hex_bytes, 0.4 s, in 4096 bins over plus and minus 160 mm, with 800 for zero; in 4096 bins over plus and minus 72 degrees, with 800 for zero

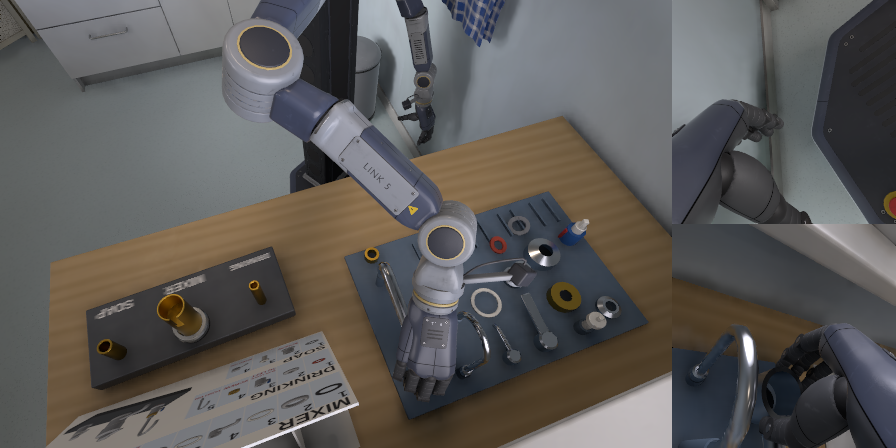R 137 620 113, 0 100 0, -12 0 -99, 46, tips 15 16 124, 22 77 125, 4 77 125, -12 69 122, -27 71 109. L 274 1070 1026, -37 87 32, -66 -49 57, 96, tips 15 12 123, 21 -106 124, 4 -106 125, -13 -107 122, -28 -104 102. Base. Camera 1505, 0 86 50, 100 0 0

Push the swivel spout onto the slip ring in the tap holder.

8017FE3D8800800800AC7800800800800800800800800800800800800800800800800800800800800800000800800800800800800800800800800800800800800800800800800
